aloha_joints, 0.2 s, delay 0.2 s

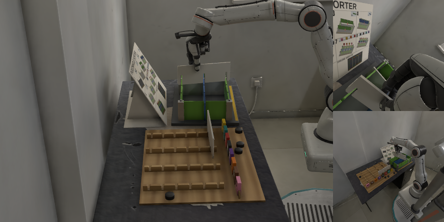R joints 3 18 81 -65 87 48, 664 -166 225, -8 -8 -99, 35 -93 4, 0, tips 21 55 176, 34 76 177, 8 76 177, -14 61 80, -31 59 72. Torso joints 336. Base. Camera 462 1778 941, 16 -89 -43, -99 -16 -3
[0.052, 0.307, 1.409, -1.140, 1.513, 0.846, 0.00, 0.021, 0.055, 0.176, 0.034, 0.076, 0.177, 0.008, 0.076, 0.177, -0.014, 0.061, 0.080, -0.031, 0.059, 0.072, 0.336, 0.000, 0.000, 0.000]

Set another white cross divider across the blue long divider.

[0.124, 0.452, 1.242, -1.237, 1.673, 0.878, 0.00, 0.024, 0.079, 0.167, 0.031, 0.064, 0.173, 0.008, 0.064, 0.172, -0.014, 0.062, 0.079, -0.031, 0.059, 0.072, 0.336, 0.000, 0.000, 0.000]
